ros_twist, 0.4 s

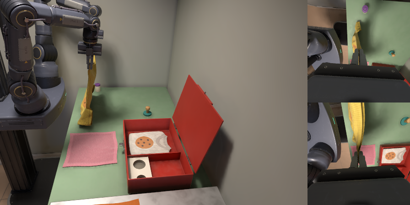R 346 -71 373, -9 4 -100, 100 0 -9, 3. L 345 220 373, -9 -8 -99, 100 -1 -9, 2. Base. Camera 463 -1174 815, 18 84 -51, 98 -16 7

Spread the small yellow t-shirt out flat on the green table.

right_twist: {linear: {x: 0.002, y: -0.012, z: 0.104}, angular: {x: -0.01, y: -0.10, z: -0.20}}
right_gripper: {position: 0.005}
left_twist: {linear: {x: 0.060, y: -0.018, z: 0.104}, angular: {x: 0.02, y: -0.10, z: -0.19}}
left_gripper: {position: 0.003}
cmd_vel: {linear: {x: 0.000, y: 0.000}, angular: {z: 0.000}}
